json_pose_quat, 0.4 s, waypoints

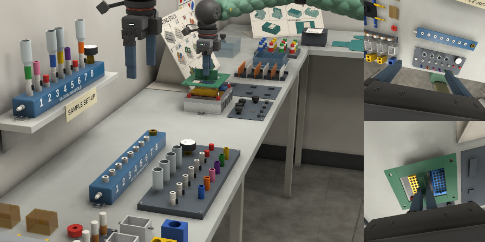R 740 -175 126, 0 0 -100, 0 -100 0, 9. L 692 556 329, 0 0 -100, 0 -100 0, 110. Base. Camera 195 1803 678, 29 -90 -34, -95 -31 0
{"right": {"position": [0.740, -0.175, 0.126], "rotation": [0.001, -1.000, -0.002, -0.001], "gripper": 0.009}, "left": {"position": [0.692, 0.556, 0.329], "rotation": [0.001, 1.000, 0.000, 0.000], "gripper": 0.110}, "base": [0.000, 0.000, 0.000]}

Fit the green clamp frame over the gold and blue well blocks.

{"right": {"position": [0.734, -0.187, 0.113], "rotation": [0.000, -1.000, -0.002, 0.001], "gripper": 0.000}, "left": {"position": [0.693, 0.556, 0.329], "rotation": [0.000, 1.000, 0.000, 0.000]}}
